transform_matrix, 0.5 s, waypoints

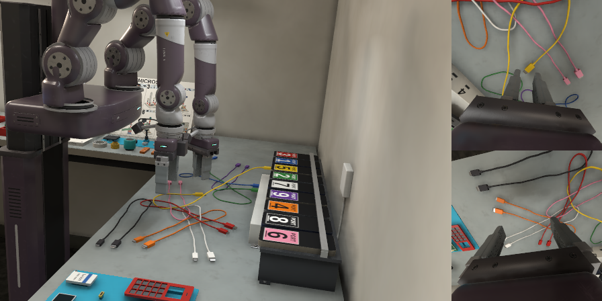R 319 -189 135, 0 0 -100, 0 100 0, 94. L 361 75 78, 0 0 -100, -80 60 0, 28. Base. Camera 585 -1233 523, -11 96 -26, 99 14 8
right matrix: -1.000 0.000 -0.001 0.319 0.000 1.000 -0.001 -0.189 0.001 -0.001 -1.000 0.135; gripper: 0.094
left matrix: -0.595 -0.804 0.004 0.361 -0.804 0.595 0.000 0.075 -0.002 -0.004 -1.000 0.078; gripper: 0.028
base: 0.000 0.000 0.000

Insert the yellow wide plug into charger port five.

right matrix: -1.000 0.000 0.000 0.318 0.000 1.000 -0.001 -0.189 0.000 -0.001 -1.000 0.135
left matrix: -0.572 -0.820 0.006 0.360 -0.820 0.572 -0.004 0.075 0.000 -0.007 -1.000 0.066
